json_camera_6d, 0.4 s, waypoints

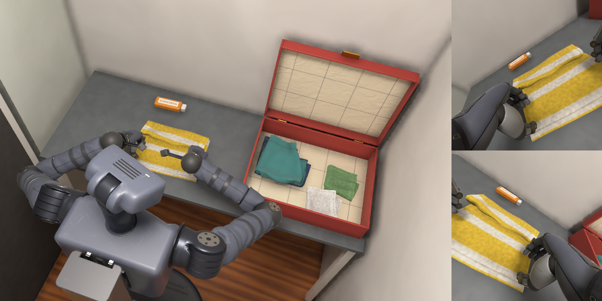R -139 52 1662, -18 51 84, 26 -80 54, 37, tips 15 21 124, 21 73 125, 4 73 125, -12 73 122, -28 75 110. L -343 0 1680, 5 57 82, -25 80 -54, 37, tips 15 -21 124, 21 -73 125, 4 -73 125, -12 -73 121, -28 -75 109. Base. Camera 1484, 7 -55 -83
{"right": {"position": [-0.139, 0.052, 1.662], "rotation": [-0.947, -0.320, -0.015, 0.262, -0.801, 0.539], "gripper": 0.037, "thumb": [0.015, 0.021, 0.124], "index": [0.021, 0.073, 0.125], "middle": [0.004, 0.073, 0.125], "ring": [-0.012, 0.073, 0.122], "little": [-0.028, 0.075, 0.110]}, "left": {"position": [-0.343, 0.000, 1.680], "rotation": [0.966, 0.179, -0.188, -0.254, 0.799, -0.545], "gripper": 0.037, "thumb": [0.015, -0.021, 0.124], "index": [0.021, -0.073, 0.125], "middle": [0.004, -0.073, 0.125], "ring": [-0.012, -0.073, 0.121], "little": [-0.028, -0.075, 0.109]}, "base": [0.000, 0.000, 0.000]}

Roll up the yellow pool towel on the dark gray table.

{"right": {"position": [-0.140, 0.075, 1.692], "rotation": [-0.951, -0.308, -0.019, 0.255, -0.818, 0.515], "gripper": 0.037, "thumb": [0.015, 0.021, 0.124], "index": [0.021, 0.073, 0.125], "middle": [0.004, 0.073, 0.125], "ring": [-0.012, 0.074, 0.122], "little": [-0.028, 0.075, 0.110]}, "left": {"position": [-0.344, 0.024, 1.712], "rotation": [0.964, 0.186, -0.191, -0.260, 0.818, -0.513], "gripper": 0.038, "thumb": [0.015, -0.021, 0.124], "index": [0.021, -0.073, 0.125], "middle": [0.004, -0.074, 0.125], "ring": [-0.012, -0.073, 0.121], "little": [-0.028, -0.075, 0.109]}, "base": [0.000, 0.000, 0.000]}
